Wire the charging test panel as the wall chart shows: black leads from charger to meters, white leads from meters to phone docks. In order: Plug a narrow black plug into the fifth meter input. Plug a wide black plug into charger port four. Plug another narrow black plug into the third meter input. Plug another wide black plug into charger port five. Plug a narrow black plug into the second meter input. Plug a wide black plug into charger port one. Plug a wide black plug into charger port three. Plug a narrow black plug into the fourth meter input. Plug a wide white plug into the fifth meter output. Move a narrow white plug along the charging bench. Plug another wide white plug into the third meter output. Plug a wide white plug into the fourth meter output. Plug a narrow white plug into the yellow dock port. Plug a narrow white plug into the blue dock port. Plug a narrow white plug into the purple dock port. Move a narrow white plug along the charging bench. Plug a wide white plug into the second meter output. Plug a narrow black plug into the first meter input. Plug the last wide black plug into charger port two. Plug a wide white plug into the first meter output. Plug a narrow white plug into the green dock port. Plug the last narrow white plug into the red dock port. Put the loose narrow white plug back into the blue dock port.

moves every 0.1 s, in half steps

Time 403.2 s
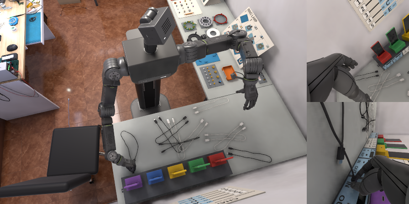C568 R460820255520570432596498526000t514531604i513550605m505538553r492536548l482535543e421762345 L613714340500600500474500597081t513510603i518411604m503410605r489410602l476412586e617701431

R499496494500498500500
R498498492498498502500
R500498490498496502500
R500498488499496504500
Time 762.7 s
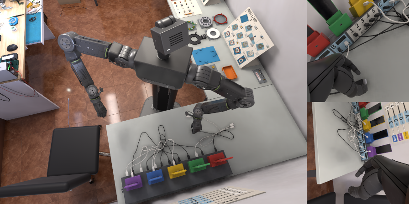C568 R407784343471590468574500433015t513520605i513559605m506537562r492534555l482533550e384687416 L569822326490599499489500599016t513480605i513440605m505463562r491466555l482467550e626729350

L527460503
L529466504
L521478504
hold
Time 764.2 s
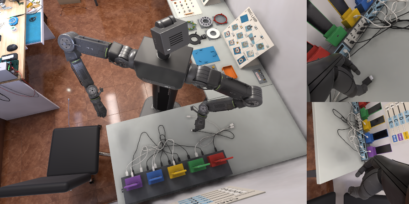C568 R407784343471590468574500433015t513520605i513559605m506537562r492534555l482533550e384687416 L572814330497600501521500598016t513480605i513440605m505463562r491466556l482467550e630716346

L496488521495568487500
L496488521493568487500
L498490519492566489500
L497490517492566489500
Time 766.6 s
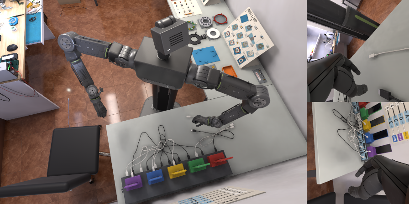C568 R407784343471590468574500433015t513520605i513559605m506537562r492534555l482533550e384687416 L572811334464590474561501420016t513480605i513441605m505463562r491466556l482467550e631705341

L514504467492568512500
L515508462494566511500
L513514465496566513500
L510528469496566513500
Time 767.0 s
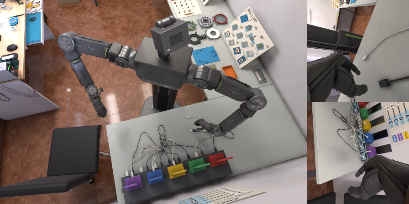C568 R407784343471590468574500433015t513520605i513559605m506537562r492534555l482533550e384687416 L574811329451586485530500404016t513480605i513441605m505463562r491466556l482467550e629713341

L508538476498564513500
L505544485498556511500
L500540492500544508500
L500528498501528506500
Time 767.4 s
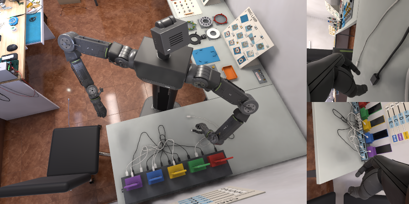C568 R407784343471590468574500433015t513520605i513559605m506537562r492534555l482533550e384687416 L576818326442582505491500400016t513480605i513441605m505463562r491466556l482467550e624726339

hold
hold
hold
hold
L504514501498498500500
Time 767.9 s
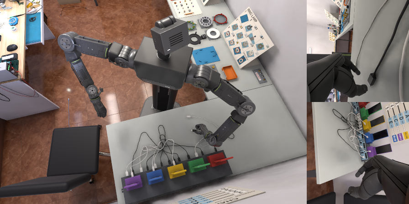C568 R407784343471590468574500433015t513520605i513559605m506537562r492534555l482533550e384687416 L575820326442581509485501401016t513480605i513441605m505463562r491466556l482467550e622728338

L506530499498496500500
L506542499
L504540499
L502528502498500498500
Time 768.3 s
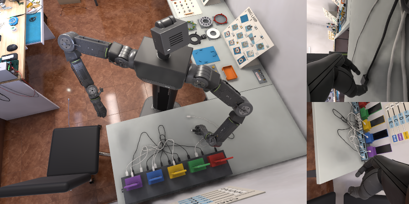C568 R407784343471590468574500433015t513520605i513559605m506537562r492534555l482533550e384687416 L576826325441581508487500401016t513480605i513441605m505463562r491466556l482467550e620732339

hold
hold
hold
L498500502t500495500i500505500
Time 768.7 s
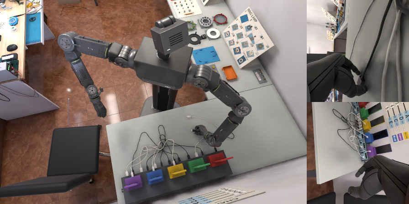C568 R407784343471590468574500433015t513520605i513559605m506537562r492534555l482533550e384687416 L576827325442581507486499401016t512480605i512441605m505463562r491466556l482467550e620733339

L498498500
Lt500495500i500505500
L500498500t501495500i501506500
Lt501495500i501506500
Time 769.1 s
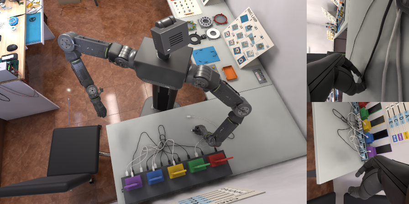C568 R407784343471590468574500433015t513520605i513559605m506537562r492534555l482533550e384687416 L576827325442581507486499401008t512475605i513446606m505463562r491466556l482467550e620733339

Lt500495500i501506500
Lt500497499i500504499
Lt500492497i501509497m500500499r500500498l500500499
Lt501488495i502513495m500500497l500500498
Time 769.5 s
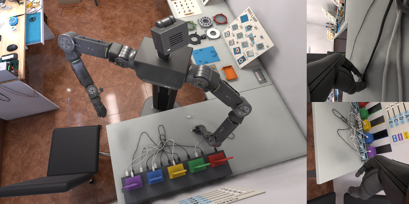C568 R407784343471590468574500433015t513520605i513559605m506537562r492534555l482533550e384687416 L576827325442581507487499401006t512474605i513448606m505463562r491466555l482467550e620733339

Lt501492497i501507497r500500497
Lt501494498i501505498m500500497l501500498
Lm500500497r500500498l501500498
Lr500500498
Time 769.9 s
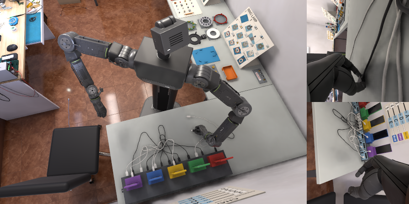C568 R407784343471590468574500433015t513520605i513559605m506537562r492534555l482533550e384687416 L576827325442581507487499401006t513474604i513448605m505463558r492467552l483467547e620733339

L500496502m500500497r500500498l500500498
L498474498
L495450495500496500500
L490436490500480500500
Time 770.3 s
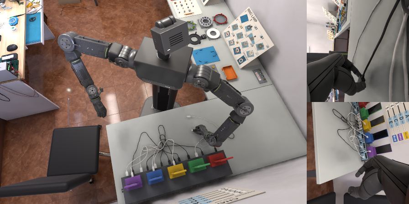C568 R407784343471590468574500433015t513520605i513559605m506537562r492534555l482533550e384687416 L576822324442581506488499401006t513474604i513448605m505463556r492467551l482467546e621731339

L483438485500462500500t501492498i501507498m500500499r500499499l500499499
L473448477500446502500t501491498i501509498m500500498r500499498
L466456470500436502500t501490497i501510497l500499498
L461468465500432502500t502488497i502512496r500499498
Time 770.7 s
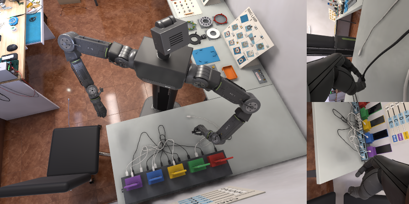C568 R407784343471590468574500433015t513520605i513559605m506537562r492534555l482533550e384687416 L571814320443581489519499402005t513473604i513448605m505463554r492466549l482466544e626722340

L460476463500428502500t501487496i502513495m500499499
L463484465500428502500i502513495l500499499
L465490466500428500500t501486495r500499499
L463494468500430500500m500500499
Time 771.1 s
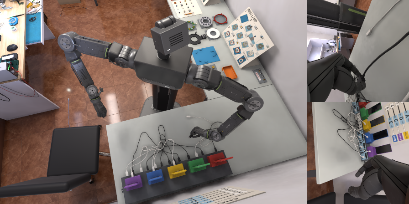C568 R407784343471590468574500433015t513520605i513559605m506537562r492534555l482533550e384687416 L565811313453582467557500418005t513473604i513449605m505462553r492465548l482465543e628717341

L461498469498430500500
L461498467498428500500
L461500467498428500500
L463500466498428500500
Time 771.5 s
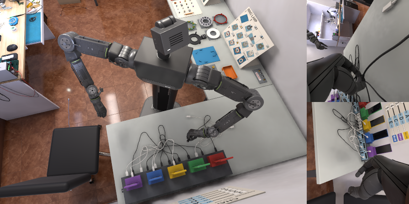C568 R407784343471590468574500433015t513520605i513559605m506537562r492534555l482533550e384687416 L558811306470581450585499448005t513473604i513448605m505462552r492464547l482465543e629717342

L463502466498430500500
L455504458498428500500
L447508449500430500500
L446512443500432500500
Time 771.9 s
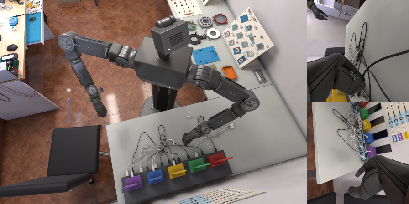C568 R407784343471590468574500433015t513520605i513559605m506537562r492534555l482533550e384687416 L552812298493581442599499487005t513473604i513448605m505462552r492464547l482465543e627723343

L456516441500438500500
L472522442498450500500
L487526441498460500500
L499528443498470500500
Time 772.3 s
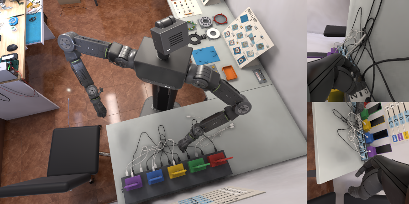C568 R407784343471590468574500433015t513520605i513559605m506537562r492534555l482533550e384687416 L547816288510581443599499516005t513473604i513448605m505462552r492464547l482465543e621734342

L506528450500474500500
L508520466
hold
Lt502489497i502511497
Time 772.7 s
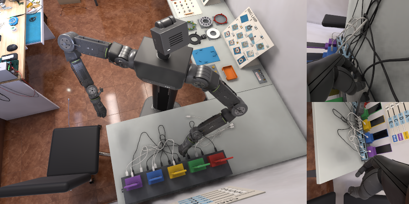C568 R407784343471590468574500433015t513520605i513559605m506537562r492534555l482533550e384687416 L548819282515581444597499525005t513473604i513448605m505462552r492464547l482465543e617739341

Lt501494498i501507498
Lt501495499i501506499m500500501
Li501506498m500500502r500500501l500500501
hold
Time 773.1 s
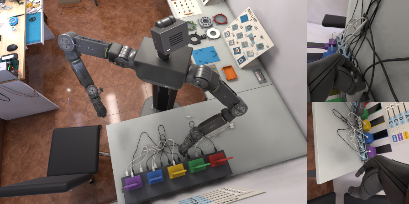C568 R407784343471590468574500433015t513520605i513559605m506537562r492534555l482533550e384687416 L549819282515581444597499525006t513474604i513448605m505462554r492465548l482465543e617739341

L500500498496500501500m500501502
L500500492493500505500
L500502488493502505500
L500502488
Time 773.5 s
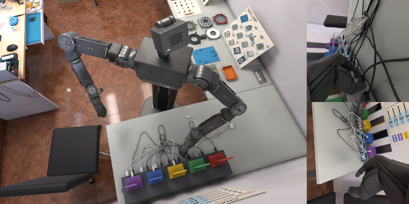C568 R407784343471590468574500433015t513520605i513559605m506537562r492534555l482533550e384687416 L548819281513580441597502524006t513474604i513448605m505463555r492464548l481465544e617740343

L500504488
L500504488
L500504490
L500500492
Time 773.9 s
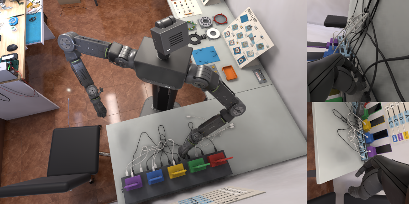C568 R407784343471590468574500433015t513520605i513559605m506537562r492534555l482533550e384687416 L548820279512580441597502524006t513474604i513448605m505463555r492464548l481465544e616741342

L503498493
Lt500492498l501501501
Lt500491497i501507498m500499499l501501500
Lt500490497i501509498l500500499
